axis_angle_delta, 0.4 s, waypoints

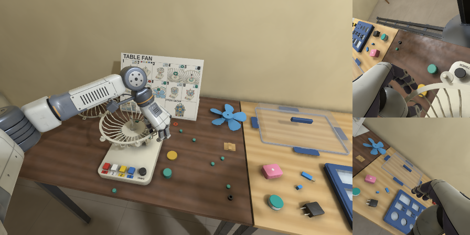R 279 -450 425, 0 0 -100, 100 0 0, 96, tips 15 -12 123, 21 106 124, 4 106 125, -13 107 122, -28 104 102. L 529 161 153, 17 13 -98, 44 88 19, 26, tips 15 -26 124, 24 -67 126, 6 -67 125, -10 -40 66, -22 -39 59. Base. Head 10 44. Camera 131 14 638, 71 13 -69, 17 -98 0

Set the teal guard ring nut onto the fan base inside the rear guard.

left position: -1.1 0.8 5.9; rotation: -0.10 0.09 0.99 7.0; gripper: 2.7; thumb: 0.0 0.0 0.0; middle: 0.0 0.0 0.0; ring: 0.0 0.0 0.0; little: 0.0 0.0 0.0
